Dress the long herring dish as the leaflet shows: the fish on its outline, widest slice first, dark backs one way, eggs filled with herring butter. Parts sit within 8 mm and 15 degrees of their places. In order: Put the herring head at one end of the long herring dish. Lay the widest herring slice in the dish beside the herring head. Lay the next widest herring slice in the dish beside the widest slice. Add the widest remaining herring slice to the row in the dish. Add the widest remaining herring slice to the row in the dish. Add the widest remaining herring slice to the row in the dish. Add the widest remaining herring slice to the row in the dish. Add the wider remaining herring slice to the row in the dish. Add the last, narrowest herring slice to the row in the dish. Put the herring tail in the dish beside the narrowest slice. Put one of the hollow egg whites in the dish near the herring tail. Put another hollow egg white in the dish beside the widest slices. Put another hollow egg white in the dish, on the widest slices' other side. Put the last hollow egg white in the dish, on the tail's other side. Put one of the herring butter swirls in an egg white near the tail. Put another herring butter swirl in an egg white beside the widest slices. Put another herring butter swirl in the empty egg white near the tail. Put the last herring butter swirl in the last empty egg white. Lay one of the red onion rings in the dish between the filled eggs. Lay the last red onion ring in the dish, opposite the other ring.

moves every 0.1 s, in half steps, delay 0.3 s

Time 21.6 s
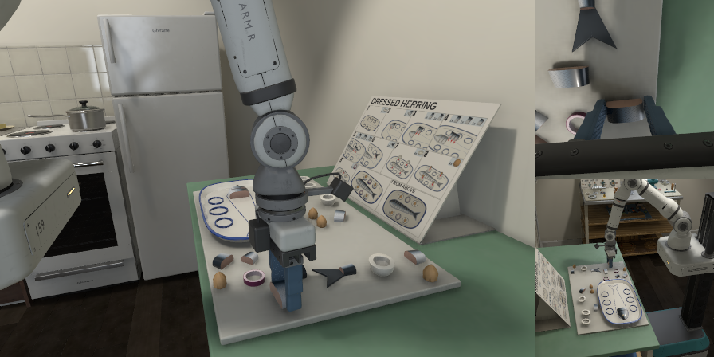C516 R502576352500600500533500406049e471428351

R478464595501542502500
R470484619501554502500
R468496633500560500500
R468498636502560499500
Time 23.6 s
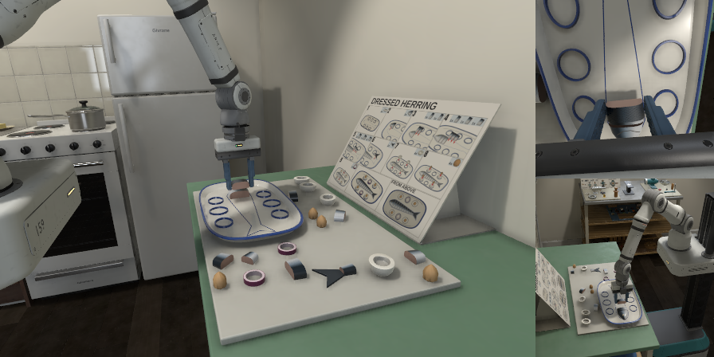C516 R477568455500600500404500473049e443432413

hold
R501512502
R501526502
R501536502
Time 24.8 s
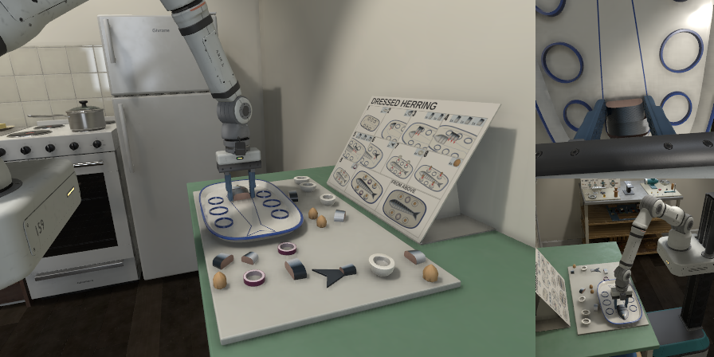C516 R477577456500600500404500473052e445439416

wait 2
R500490500
R499478498
R499464498
R502454499500498500500
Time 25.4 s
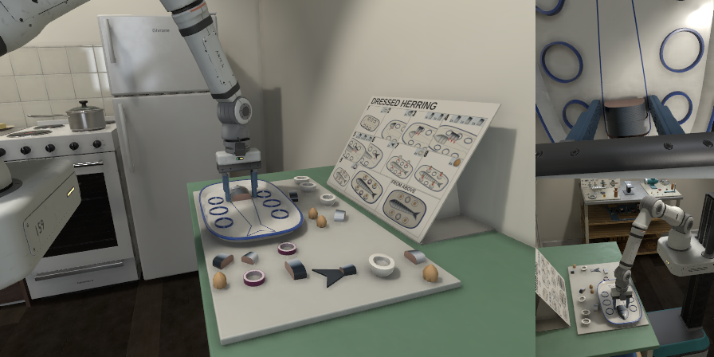C516 R477577456500600500404500473062e445439416

R517446502500482500500
R531448501500462500500
R552466503500442500500
R565488503499426498500
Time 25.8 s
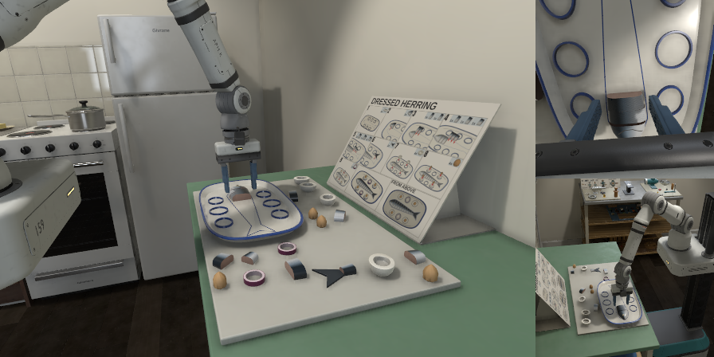C516 R478568456500600500405500469062e443433413

R574502504499418498500
R574508504499416498500
R574514504500416500500
R572522505500418500500
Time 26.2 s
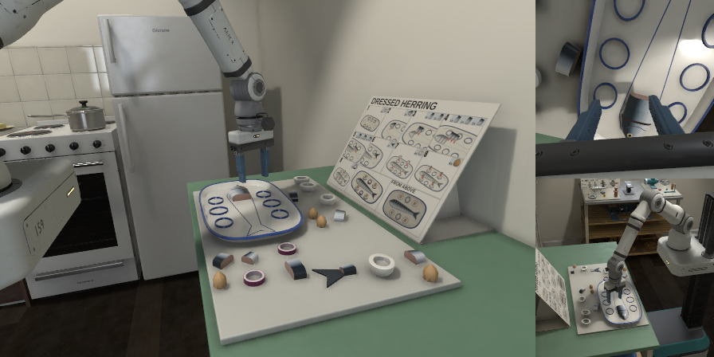C516 R488564457500600500425500434062e446433411

R566526504499422498500
R558524503500430497500
R542520503500448497500
R530514502500466500500
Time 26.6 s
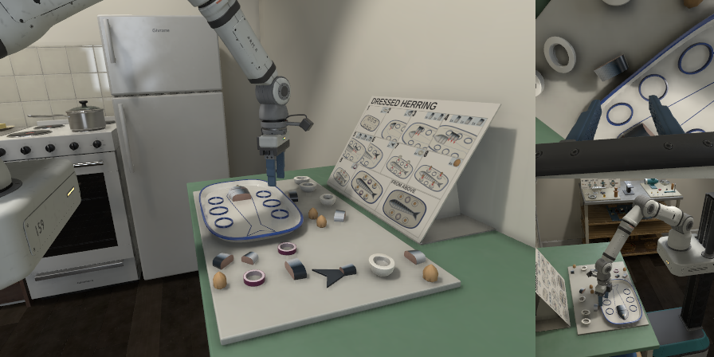C516 R503567458499600500473500404062e454441410

R516506501500484500500
hold
hold
hold
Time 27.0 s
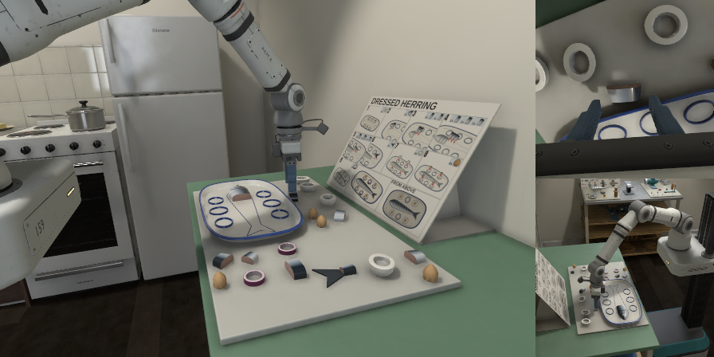C516 R511571458499600500507500400062e460449411

hold
R501510502
R503522500
R503536500
R501538502500502500483
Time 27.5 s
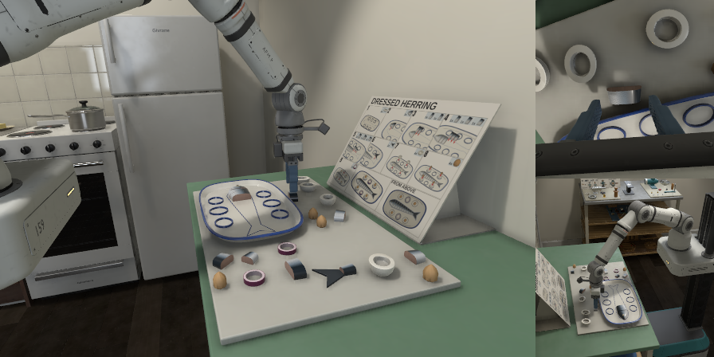C516 R511571458500600500507500400062e460449411

R500528500
R500514500
hold
hold
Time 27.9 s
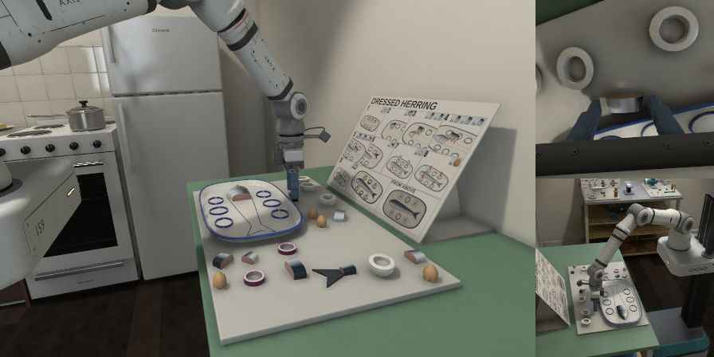C516 R512577458500600500506500400062e461454412

hold
hold
hold
hold
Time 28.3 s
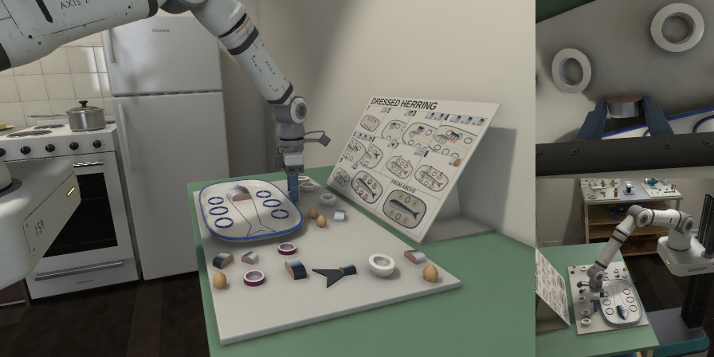C516 R512579458500600500506500400046e462455412

hold
R498490501
R497476500
R500456500
R498444497500496500500
R488440497500480500500
R472446494500460500500
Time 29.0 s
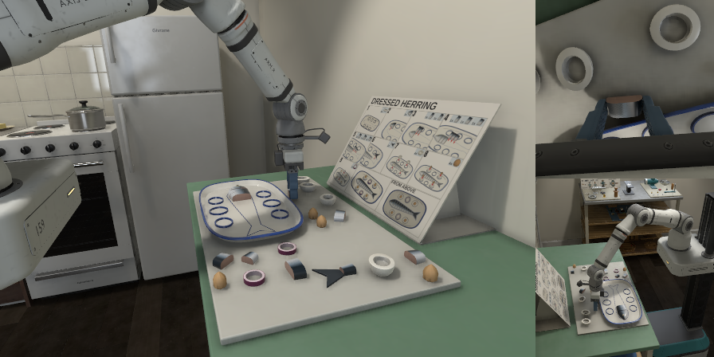C516 R511576458500600500506500400046e461453412

R457464490499438498500
R447482487499420498500
R442496487499412498500
R442500487500410500500
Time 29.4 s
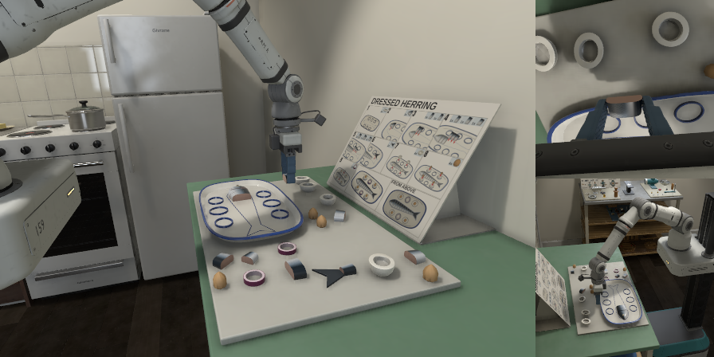C516 R507564457500600500531500405046e456442409

R442504487498410501500
R442508487498412501500
R442514487499412498500
R442516487499412498500
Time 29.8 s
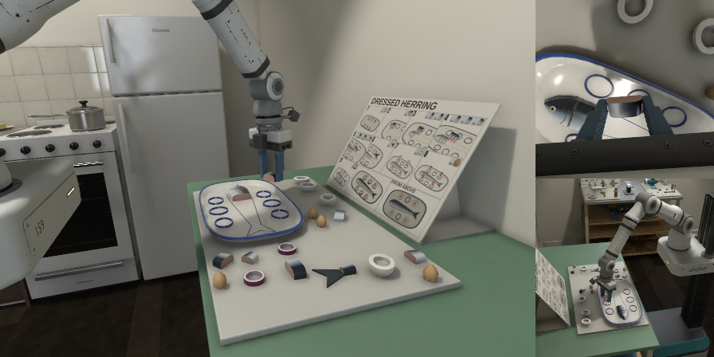C516 R495564455500600500581500441046e451435409

R447516487500418500500
R451516489498426501500
R465512491500446500500
R478506494500464500500
